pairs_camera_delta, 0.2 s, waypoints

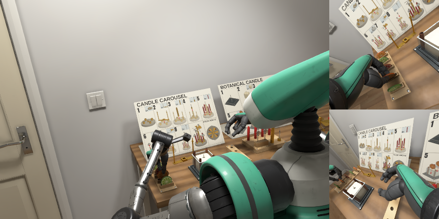R 304 104 1252, -61 79 -10, -49 -27 83, 24, tips 15 27 124, 24 66 126, 7 67 125, -10 40 66, -22 39 60. L -8 250 1140, 9 93 36, 30 32 -90, 2, tips 15 -36 124, 24 -53 126, 6 -53 125, -10 -40 64, -22 -39 57. Base. Camera 1561, -9 -93 -35

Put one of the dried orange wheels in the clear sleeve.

R: position x=+0 y=+0 z=+0 rotation rx=+0.1 ry=-0.1 rz=-0.2 grip=+1 thumb thumb_x=+0 thumb_y=+0 thumb_z=+0 index index_x=+0 index_y=+0 index_z=+0 middle middle_x=+0 middle_y=+0 middle_z=+0 ring ring_x=+0 ring_y=+0 ring_z=+0 little little_x=+1 little_y=+1 little_z=-1 | L: position x=-4 y=-37 z=-14 grip=-1 thumb thumb_x=+0 thumb_y=-5 thumb_z=-1 index index_x=-1 index_y=+2 index_z=-1 middle middle_x=+0 middle_y=+3 middle_z=-1 ring ring_x=+0 ring_y=-1 ring_z=-2 little little_x=+1 little_y=-1 little_z=-2 | base forward=+0 left=+0 turn_left=+0.0
